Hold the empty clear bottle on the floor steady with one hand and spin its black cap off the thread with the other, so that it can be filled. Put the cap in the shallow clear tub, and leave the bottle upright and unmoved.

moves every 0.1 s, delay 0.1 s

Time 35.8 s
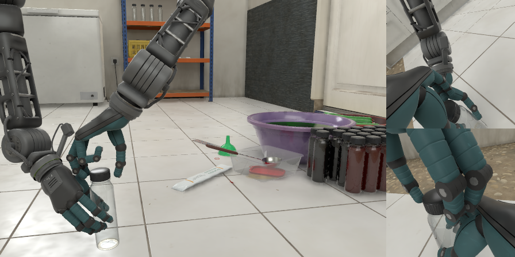C511 R454575410564572527532508406036t517520624i522571625m504572626r487566622e396455436 L453551409501600500600499497052t515486624i524420626m506420625r490460566e506445467

R499501500t499539486
hold
hold
L500500495t500488500i500512500m500512500
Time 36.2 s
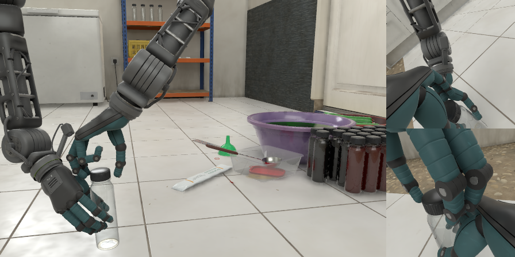C511 R454575410564572527532508406036t517520624i522570625m504572625r488566621e396455435 L453551409501600500600499497052t515486624i524420626m506420625r490460566e506445467

L499500492
L498500493t500489500i500513500m500512500
Lt499503500i500513500
Lt500487497i499507498m500507497r500500499
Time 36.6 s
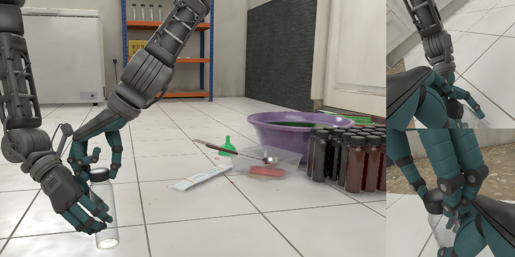C511 R454575409564572527532508406036t518520624i522571625m504572625r488566621e396455435 L453551407501600500600499497034t516479625i524431626m506430626r490460566e503444465

Rt498539485r500495499 Lt502469490i498511495m500512494r500500497
Lt504456483i497515493m499515493
Lt503465488i498514495m499514495r500500497
Rt497538486 Li498516495m500515494r500500497
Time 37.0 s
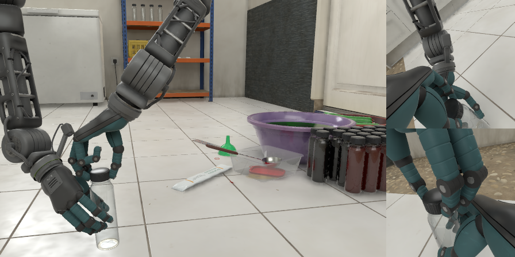C511 R454575410564572527532508406036t517520624i522571625m504572625r488566622e396455435 L453551407501600500600499497031t516477624i524432625m505431625r490460563e503444465

Li497517495
Lt503466487i497518494m500516493r500500497
L500500499500496501500t503465486
L500500499500492501500t503464486m500517493r500499497
